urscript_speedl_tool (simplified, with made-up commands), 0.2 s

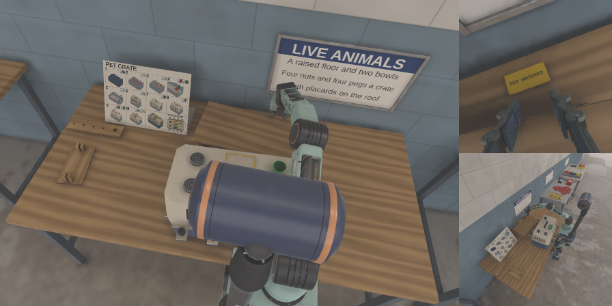R 291 1065 998, 10 91 40, 97 1 -26, 44. Base. Camera 1192, 4 81 58, 100 -5 0

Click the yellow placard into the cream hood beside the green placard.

speedl(in_tool([-0.034, -0.002, -0.014, 0.00, 0.00, 0.00]), a=5)
rq_move(173)
set_base([0.000, 0.000, 0.00])
